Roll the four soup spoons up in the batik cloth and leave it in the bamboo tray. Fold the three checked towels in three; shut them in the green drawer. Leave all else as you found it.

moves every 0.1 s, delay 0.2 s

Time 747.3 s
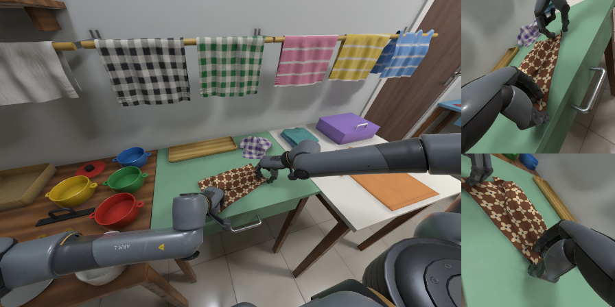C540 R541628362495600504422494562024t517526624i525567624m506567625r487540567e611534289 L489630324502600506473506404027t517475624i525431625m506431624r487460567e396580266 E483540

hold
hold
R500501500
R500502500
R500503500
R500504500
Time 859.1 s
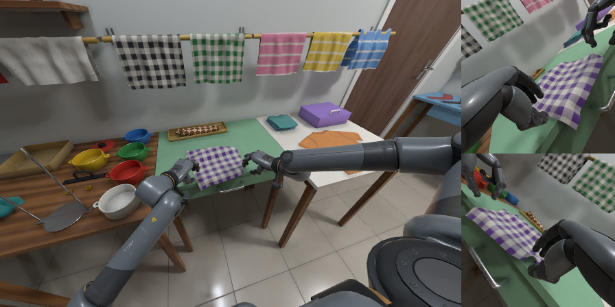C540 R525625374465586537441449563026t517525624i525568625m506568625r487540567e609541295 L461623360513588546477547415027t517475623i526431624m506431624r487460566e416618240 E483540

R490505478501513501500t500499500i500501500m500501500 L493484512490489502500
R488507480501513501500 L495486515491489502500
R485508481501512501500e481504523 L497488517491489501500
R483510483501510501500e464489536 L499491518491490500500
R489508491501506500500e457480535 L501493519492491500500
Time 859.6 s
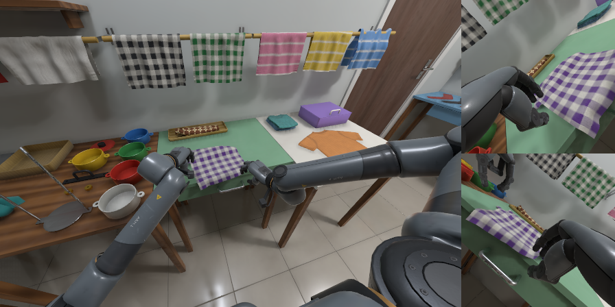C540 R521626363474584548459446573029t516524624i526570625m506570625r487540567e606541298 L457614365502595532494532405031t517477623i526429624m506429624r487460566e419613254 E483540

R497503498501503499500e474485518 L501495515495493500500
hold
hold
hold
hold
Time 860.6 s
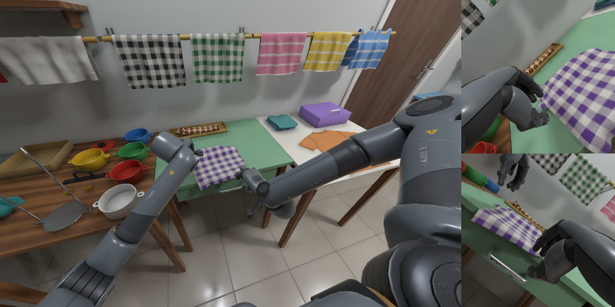C540 R516629358478583552467444576029t516524624i526570625m506570625r487540567e593536310 L457611373499598521507521402031t517477623i526429624m506429624r487460566e425607265 E483540

R487495499501495506500
R483493499501493507500
R480491498501492509500
R476490496501490511500
R473488494501488512500
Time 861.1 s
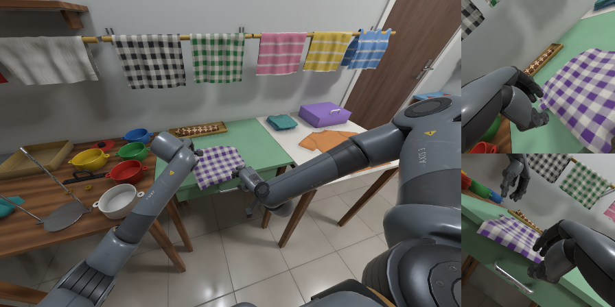C540 R510627358467580551466440572029t516524624i526570625m506570625r487540567e593537310 L457611373499598521507521402031t517477623i526429624m506429624r487460566e425607265 E483540

R472486492500486512500
R472485489500484512500e504508499
R471484486500483512500e506512498
R472484483499481511500
R473484480498480510500
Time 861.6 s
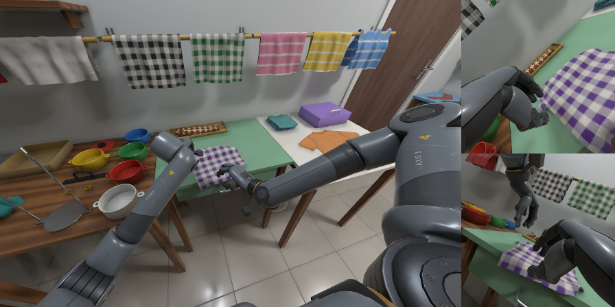C540 R495620354441570540462432563029t516524624i526570625m506570625r487540567e594541311 L457611373499598521507521402031t517477623i526429624m506429624r487460566e425607265 E483540

R475484477498480509500e503512499
R478486474498479507500e504515498
R481489473498479504500e506514497
R485492474499480501500e505515497
R488496474499481498500e505513497
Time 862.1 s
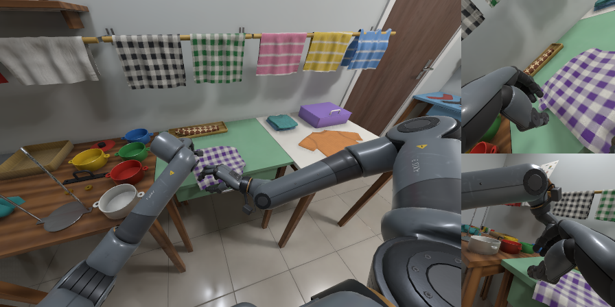C540 R479612342421560511453427550029t516524624i526570625m506570625r487540567e596547310 L457611373499598521507521402031t517477623i526429624m506429624r487460566e425607265 E483540

R491500474499482495500e505515497
R494504476500484493500e505516496 Le500501501
R497510479501488491500e505516495
R498515482502491488500e504520495
R500520487502495486500e504522494
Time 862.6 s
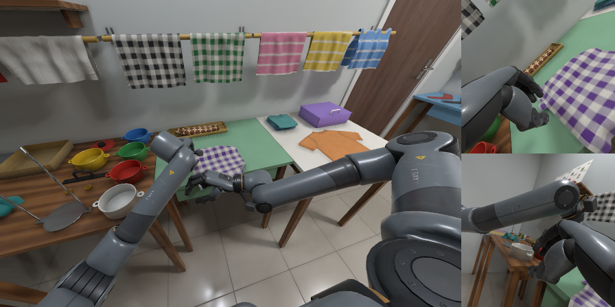C540 R473611327426565483433432532029t516524624i526570625m506570625r487540567e598554308 L457610373499598521507521402031t517477623i526429624m506429624r487460566e425606266 E483540

R501524492503499485500e504524493
R502526497504503485500
R504527503505508486500e504531488
R506525509506513487500e505534484
R509522516506518489500e505532482
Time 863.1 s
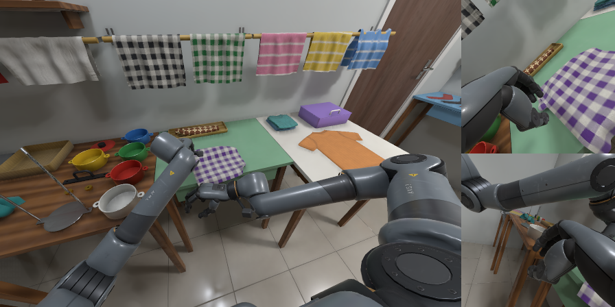C540 R474624321447583482416452525029t516524624i526570625m506570625r487540567e600566305 L457611373499598521507521402031t517477623i526429624m506429624r487460566e425607265 E483540

R512517522507521492500e505530480
R515512525507523494500e505529478
R518508526507525496500e505527477
R522504527508525498500e505525476
R525501526509525499500e505522476
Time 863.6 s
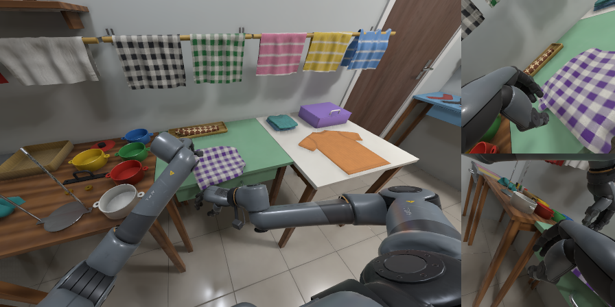C540 R480636330462592506420464549029t516524624i526570625m506570625r487540567e603583295 L457611373499598521507521402031t517477623i526429624m506429624r487460566e425607265 E483540

R527498524508525500500e504519476
R528496522508523501500e503516477
R528495518508521502500e503514479
R527495515508519502500e503512481
R524494512507516502500
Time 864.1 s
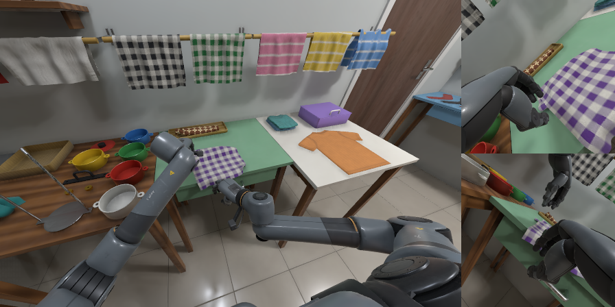C540 R494636345473590535449456573029t516524624i526570625m506570625r487540567e605593283 L457611373499598521507521402031t517477623i526429624m506429624r487460566e425607265 E483540

R521494509506514502500
R517495506505511501500
R513497504504508501500
R508498502503505501500
R504499501
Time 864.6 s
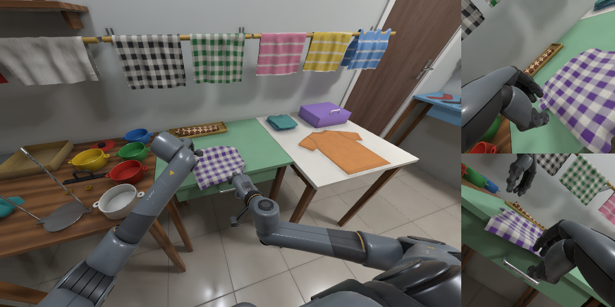C540 R507632351482583552473445579029t516524624i526570625m506570625r487540567e606598274 L457611373499598521507521402031t517477623i526429624m506429624r487460566e425607265 E483540

hold
hold
hold
R499503501502500500500
R499508502505500501500t500499500i500501500m500501500
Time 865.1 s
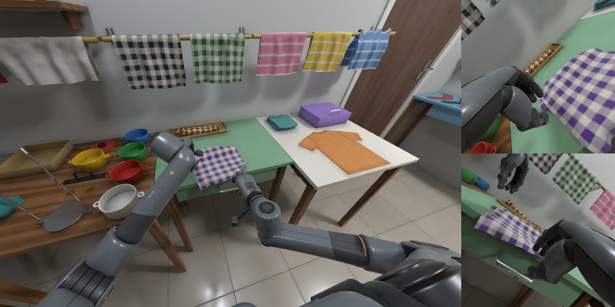C540 R509631352483582555477442578029t516524624i526570625m506570625r487540567e606599272 L457611373499598521507521402031t517477623i526429624m506429624r487460566e425607265 E483540

R499513504508500502500
R499516505510501503500
R498517504510501504500t500499500
R498518504510500503500m500501500e492509498
R498518505511500503500e492507502
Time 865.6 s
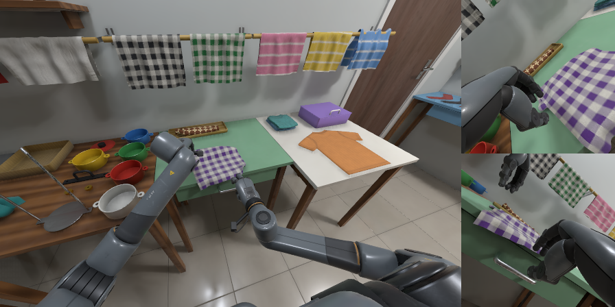C540 R508637354481573565479432570031t516523624i526571625m506571625r487540567e604603269 L457611373499598521507521402031t517477623i526429624m506429624r487460566e425607265 E483540

R499517505511500503500t500499500i500501500
R499517504510500503500
R498515504508500503500
R498511503506500502500
R499507501504499501500
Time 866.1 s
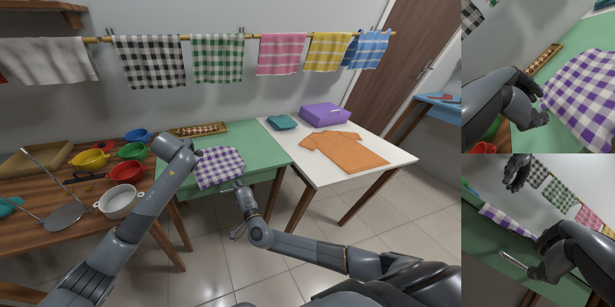C540 R508646356477558578483419555033t516522624i526572625m506572625r487540567e599608270 L457611373499598521507521402031t517477623i526429624m506429624r487460566e425607265 E483540

R499503500
R500501500501500500500
R500500500
hold
hold
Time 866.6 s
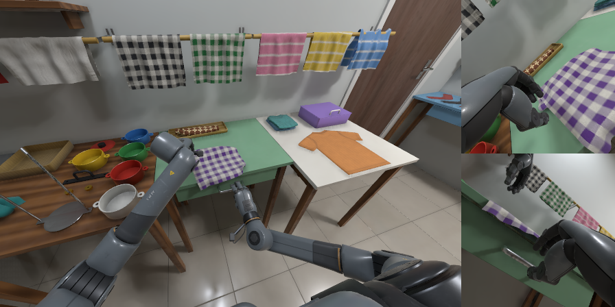C540 R507649357476553581484415551033t516522624i526572625m506572625r487540567e596609271 L457611373499598521507521402031t517477623i526429624m506429624r487460566e425607265 E483540

R499501503499500500500
R497504506498500500500
R496507509497500499500
R496508511497500499500i500499500
R495508513497500499500
R495509512t501500500m500499500
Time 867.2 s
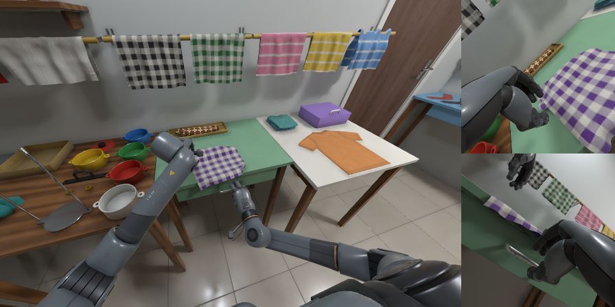C540 R506651360476556579483417553033t516522624i526572625m506572625r487540567e595610272 L457611373499598521507521402031t517477623i526429624m506429624r487460566e425607265 E483540

R497507509
R498504505
R499502502
hold
hold
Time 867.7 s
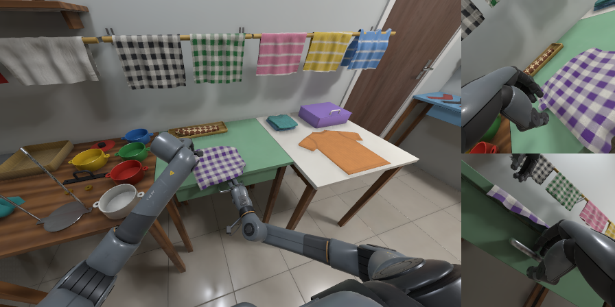C540 R504654365477558578483418555032t517522624i526571625m506571625r487540567e591611275 L457611373499598521507521402031t517477623i526429624m506429624r487460566e425607265 E483540

Rt500503500i500496500m500496500
Rt500505500i499494500m500494500
Rt500505500i499494500m500494500
Rt500505500i499494500m500494500
Rt500504500i499494500m500494500
Rt500504500i499494500m500494500
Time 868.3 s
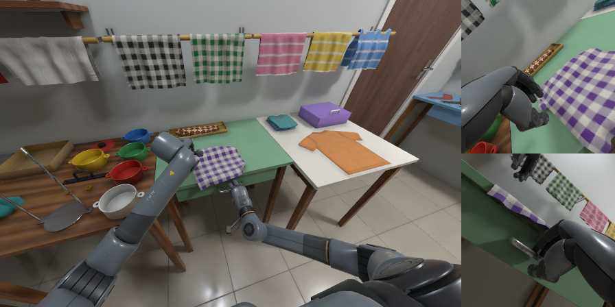C540 R504654365477558578483418555021t517527624i525565625m506565625r487540567e591612275 L457611373499598521507521402031t517477623i526429624m506429624r487460566e425607265 E483540

Rt500504500i499493499m500494499
Rt500505500i499493499m500494499
Rt500505500i499494500m500494500
Rt500505500i500501500m500500499
Rt499505500i500501500m500501500
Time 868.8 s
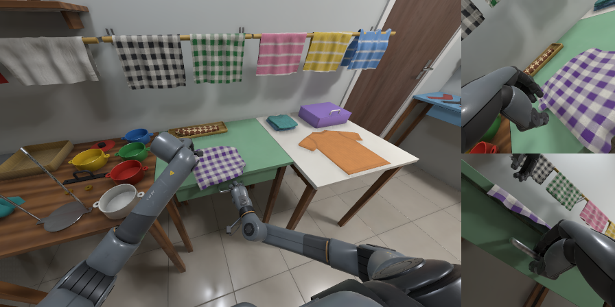C540 R504654365477558578483418555006t517534624i524556625m506556625r487540567e591612275 L457611373499598521507521402031t517477623i526429624m506429624r487460566e425607265 E483540

Rt500505498i500494498m500496498
Rt501513495i499488496m500489496r500500498
Rt503523490i499483494m500485493r500500497
Rt504526488i499484493m500486493r500500497
Ri499485494r500500497
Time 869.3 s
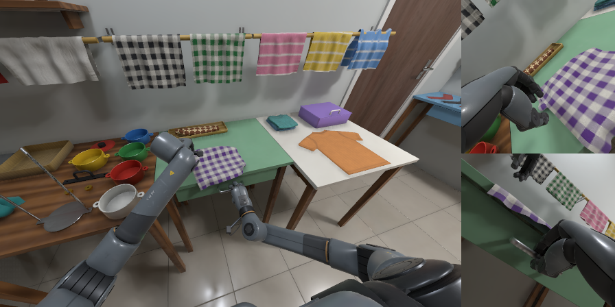C540 R504655365477558578483418555000t517538623i524553625m506552624r487540566e591612275 L457611373499598521507521402031t517477623i526429624m506429624r487460566e425607265 E483540

Ri499486494m500492496r500500497
Rr500500497
Ri499485493r500500497
hold
Rr500501497
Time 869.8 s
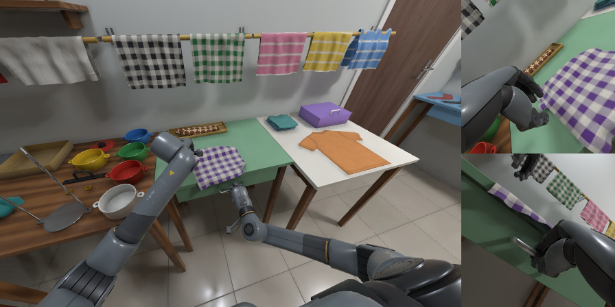C540 R504655365477558578483419555000t517540622i524552624m506548623r487540561e591612275 L457611373499598520507521402031t517477623i526429624m506429624r487460566e425607265 E483540

hold
R501497497
R502497496500500500500r500501499
R502497494499500500500
R502496493
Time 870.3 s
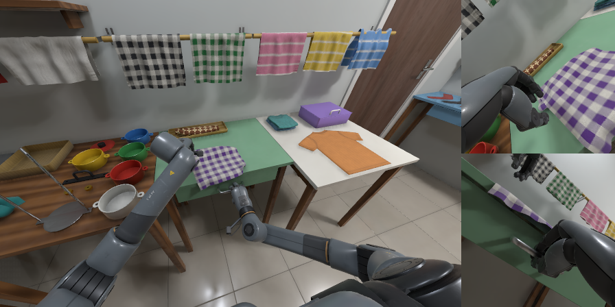C540 R504655365477558578483418555000t517540622i524551624m506548623r487541557e591612275 L457611373499598520507520402031t517477623i526429624m506429624r487460566e425607265 E483540

R502496493
R502496493500500500500
R502496493499500499500
R503496493
R503496492
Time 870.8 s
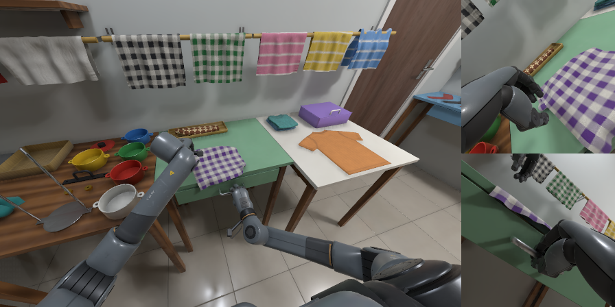C540 R505655362477559577483419557000t517540622i524551624m506548623r487542557e592611273 L457611373499598520507520402031t517477623i526429624m506429624r487460566e425607265 E483540

R503496493500500500500
R502496493
R502496493499500500500
R503496493
R503496493t504524489m500494497r500501500
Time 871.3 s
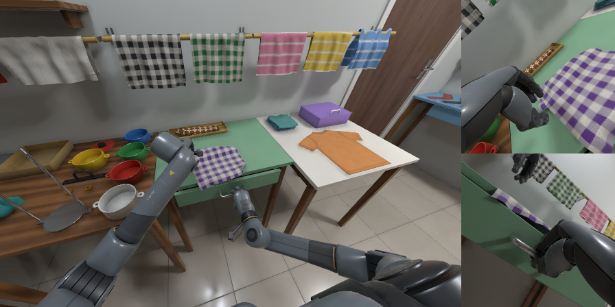C540 R506655359477560576482420558000t517540622i524551624m506548623r487542557e594611271 L457611373499598520507520402031t517477623i526429624m506429624r487460566e425607265 E483540

R503496493500500499500
R502496494
R502496495499500500500
R502496496
hold
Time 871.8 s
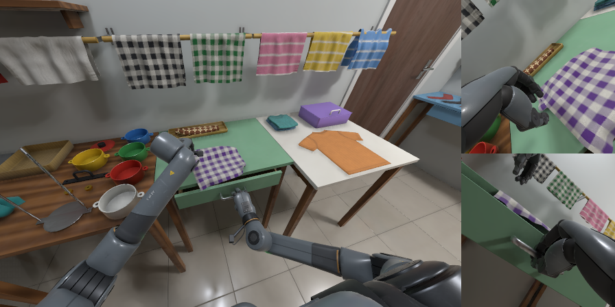C540 R507655356477562575482421559000t517540622i524551624m506548623r486543557e596610270 L457611373499598520507520402031t517477623i526429624m506429624r487460566e425607265 E483540

hold
hold
R502496496i499486494m500491494
R503496492499500499500
R505496487496500498500
R506496482494500498500
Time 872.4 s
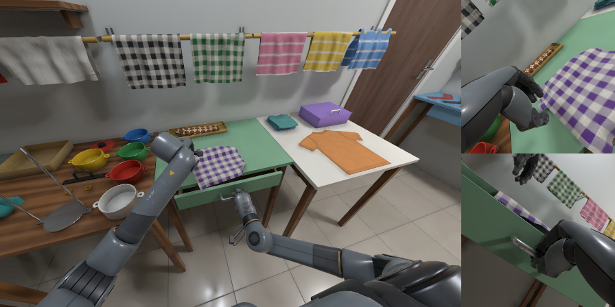C540 R507655355477563575482422560000t517540622i524551624m506548623r486543557e596610269 L457611373499598520507520402031t517477623i526429624m506429624r487460566e425607265 E483540

R507495478494501498500
R508495477494501498500
R508495478493500498500
R507495479493500498500
R507496479494501498500
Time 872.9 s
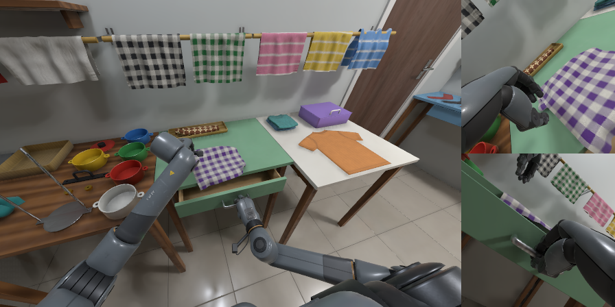C540 R510656344480571567479430568000t517540622i524551624m506548623r486543557e601608263 L457611373499598520507520402031t517477623i526429624m506429624r487460566e425607265 E483540

R506496480494501498500
R506495481493500498500
R505496482493500498500
R505496482494501498500
R505496482493501497500
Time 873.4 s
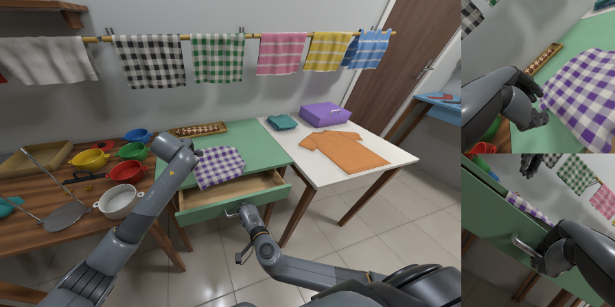C540 R513656334483580557477440577000t517540622i524551624m506547622r486543557e605605257 L457611373499598520507520402031t517477623i526429624m506429624r487460566e425607265 E483540

R505496481493500497500
R505496481493500498500
R505496481493500498500
R505496482494500498500
R504496485495500499500
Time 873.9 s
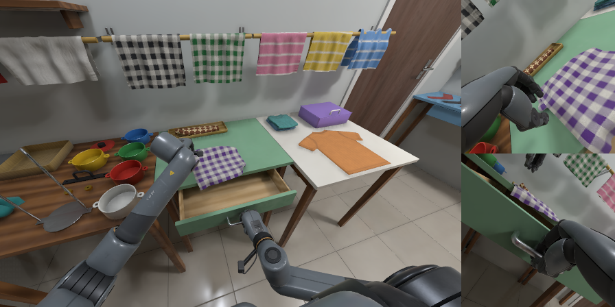C540 R516656325487588547476452584000t517540622i524550624m506547622r486543557e608602252 L457611373499598520507520402031t517477623i526429624m506429624r487460566e425607265 E483540

R503496489496500499500
R501496493
hold
R500496497
hold
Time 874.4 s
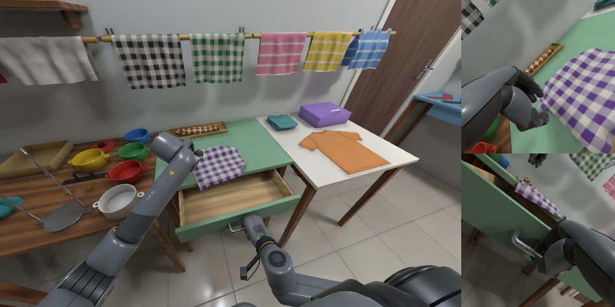C540 R517656319489591540476458588000t517540622i524550624m506547622r486543557e610600250 L457611373499598520507520402031t517477623i526429624m506429624r487460566e425607265 E483540

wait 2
R500496497
R501496495499500500500
R501496494
R501496493499500499500
R502496493
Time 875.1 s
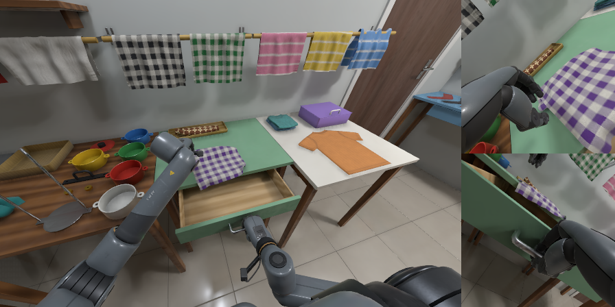C540 R518656318489591540476459588000t517540622i524550624m506547622r486543557e611600249 L457611373499598520507520402031t517477623i526429624m506429624r487460566e425607265 E483540

R502496493499499500500
R501496493499499500500
R502496493499500500500
R502496492499500500500
R501496493499500499500
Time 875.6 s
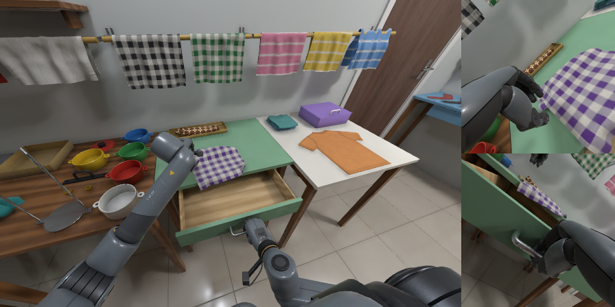C540 R518656316489592538475461588000t517540622i524550624m506547622r486543557e612598248 L457611373499598520507520402031t517477623i526429624m506429624r487460566e425607265 E483540

R501496493499500499500
R502497493499500500500
R502497492499500500500
R502496492
R502496493499500499500
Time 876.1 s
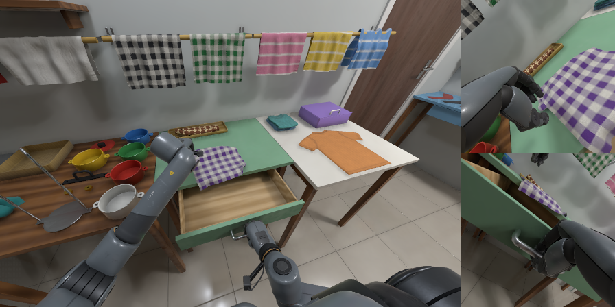C540 R519657312490593536475462589000t517540622i524550624m506547622r486543557e613597246 L457611373499598520507520402031t517477623i526429624m506429624r487460566e425607265 E483540

R501497493
R502497493499499500500e504494502
R502497493498499500500
R502497493t503524489
R502497493499500500500
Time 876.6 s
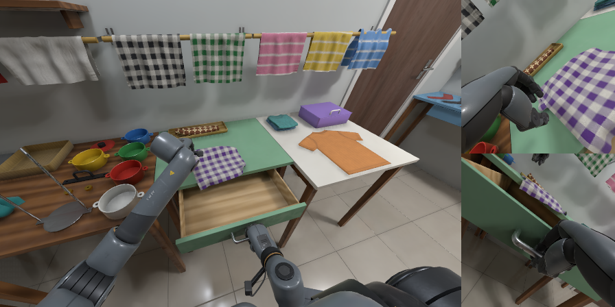C540 R520656309491593535475464590000t517540622i524550624m506547622r486543557e614596246 L457611373499598520507520402031t517477623i526429624m506429624r487460566e425607265 E483540

R502497493499500500500i499486494
R502497493
R502497493499500499500
R502497494
R502497494499500500500
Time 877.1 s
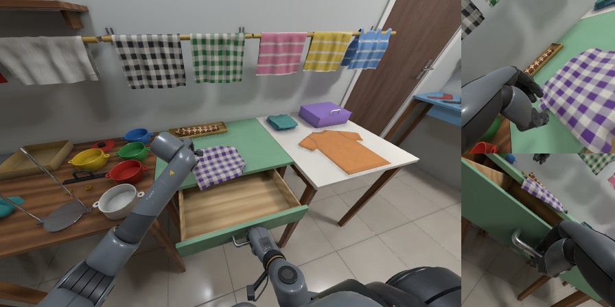C540 R521656307491594533474466590000t517540622i524551624m506547622r486543557e615594245 L457611373499598521507521402031t517477623i526429624m506429624r487460566e425607265 E483540

R501497495499500500500
hold
R501497498
hold
hold
